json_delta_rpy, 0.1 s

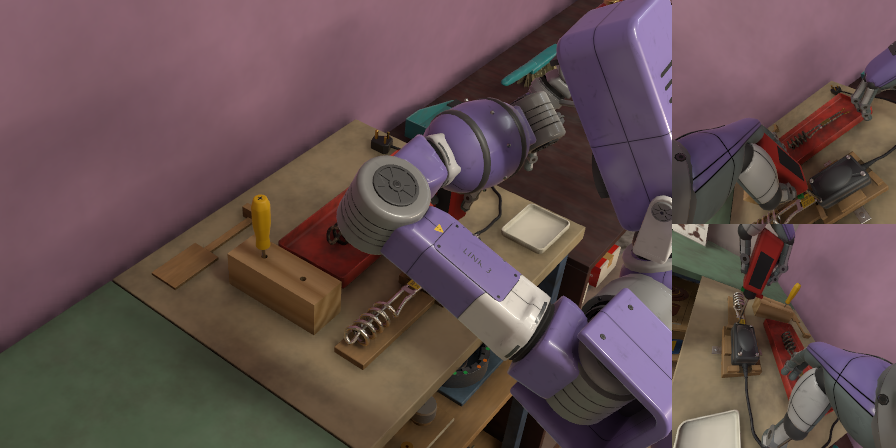R 486 -263 983, 0 1 -100, 60 80 1, 78, tips 15 0 124, 23 94 126, 6 94 125, -10 40 66. L 445 -46 1061, 4 3 -100, -100 -6 -4, 35, tips 12 -23 124, 22 -72 125, 5 -75 125, -13 -65 121. Base. Camera -154 909 1926, 51 -57 -64, -74 -68 2

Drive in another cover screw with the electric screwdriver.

{"right": {"grip": 0.81}, "left": {"position": {"x": 0.0, "y": 0.3, "z": 0.8}, "rotation": {"roll": 0.0, "pitch": 0.0, "yaw": 0.5}, "grip": 0.21, "ring": {"ring_x": 0.1, "ring_y": 2.5, "ring_z": -1.0}}}
